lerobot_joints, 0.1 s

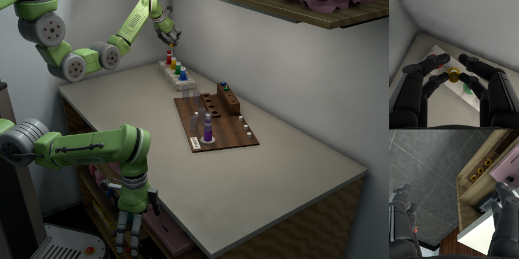R joints 4 9 71 28 127 138 33, 580 -235 841, 0 0 -100, 0 100 0, 126, tips 18 -74 147, 18 74 147, -18 74 147, -18 -74 147. L joints 68 23 52 52 142 109 -122, 315 809 979, 18 57 -80, 95 -30 0, 12, tips 18 14 147, 18 -14 146, -18 -16 147, -18 16 147. Torso joints 606. Base. Camera 920 -890 1556, -25 83 -51, 96 28 -1
{"right_j1.pos": 4.4, "right_j2.pos": 9.2, "right_j3.pos": 70.8, "right_j4.pos": 27.9, "right_j5.pos": 127.5, "right_j6.pos": 138.1, "right_j7.pos": 33.0, "right_grip.pos": 100, "right_thumb_x.pos": 18.4, "right_thumb_y.pos": -73.8, "right_thumb_z.pos": 146.7, "right_index_x.pos": 18.4, "right_index_y.pos": 73.6, "right_index_z.pos": 146.7, "right_middle_x.pos": -18.4, "right_middle_y.pos": 73.6, "right_middle_z.pos": 146.7, "right_ring_x.pos": -18.4, "right_ring_y.pos": -73.6, "right_ring_z.pos": 146.7, "left_j1.pos": 68.2, "left_j2.pos": 22.8, "left_j3.pos": 51.8, "left_j4.pos": 52.2, "left_j5.pos": 142.5, "left_j6.pos": 109.2, "left_j7.pos": -121.6, "left_grip.pos": 10, "left_thumb_x.pos": 18.4, "left_thumb_y.pos": 14.1, "left_thumb_z.pos": 146.6, "left_index_x.pos": 18.4, "left_index_y.pos": -14.1, "left_index_z.pos": 146.3, "left_middle_x.pos": -18.4, "left_middle_y.pos": -16.0, "left_middle_z.pos": 147.1, "left_ring_x.pos": -18.4, "left_ring_y.pos": 16.2, "left_ring_z.pos": 147.3, "t1.pos": 606.4, "forward.pos": 0.0, "left.pos": 0.0, "turn_left.pos": 0.0}

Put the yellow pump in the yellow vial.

{"right_j1.pos": 4.5, "right_j2.pos": 9.2, "right_j3.pos": 70.8, "right_j4.pos": 27.9, "right_j5.pos": 127.5, "right_j6.pos": 138.1, "right_j7.pos": 33.0, "right_grip.pos": 100, "right_thumb_x.pos": 18.4, "right_thumb_y.pos": -73.8, "right_thumb_z.pos": 146.7, "right_index_x.pos": 18.4, "right_index_y.pos": 73.6, "right_index_z.pos": 146.7, "right_middle_x.pos": -18.4, "right_middle_y.pos": 73.6, "right_middle_z.pos": 146.7, "right_ring_x.pos": -18.4, "right_ring_y.pos": -73.6, "right_ring_z.pos": 146.7, "left_j1.pos": 68.1, "left_j2.pos": 24.6, "left_j3.pos": 50.0, "left_j4.pos": 50.9, "left_j5.pos": 143.3, "left_j6.pos": 107.5, "left_j7.pos": -120.6, "left_grip.pos": 10, "left_thumb_x.pos": 18.4, "left_thumb_y.pos": 14.2, "left_thumb_z.pos": 146.6, "left_index_x.pos": 18.4, "left_index_y.pos": -14.4, "left_index_z.pos": 146.4, "left_middle_x.pos": -18.4, "left_middle_y.pos": -3.5, "left_middle_z.pos": 142.1, "left_ring_x.pos": -18.4, "left_ring_y.pos": 3.2, "left_ring_z.pos": 142.3, "t1.pos": 606.4, "forward.pos": 0.1, "left.pos": 0.1, "turn_left.pos": 0.0}
